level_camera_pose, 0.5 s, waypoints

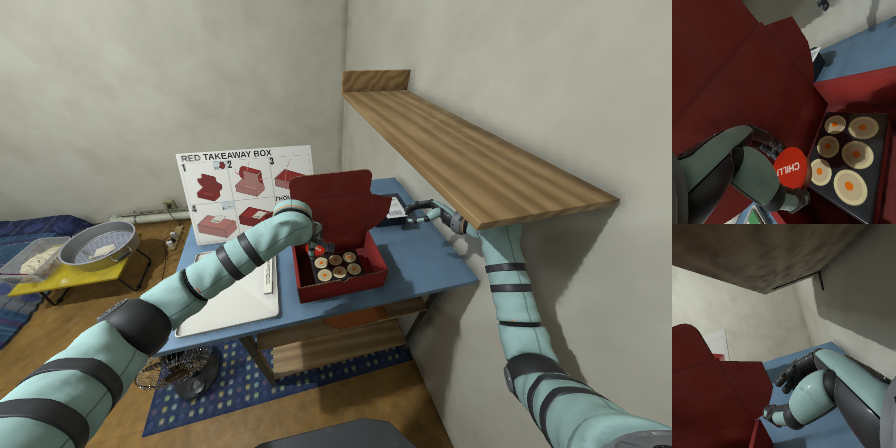R 214 402 479, -90 42 12, 13 0 99, 26, tips 13 20 105, 18 58 106, 4 58 105. L -47 472 411, -1 100 -1, -21 -1 -98, 47, tips 13 -11 104, 17 -71 105, 3 -70 105. Base. Head -11 36. Camera 1386, 1 68 74, 100 -2 0
R554601370410542512513500599026t500500500i500500500m500500500 L488618353499600499479499402047t500500500i500500500m500500500 B500500500 E500500

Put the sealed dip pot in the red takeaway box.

R553601370410542512513500599025 L492633356500600500480500402032t501486498i500508500m500504499
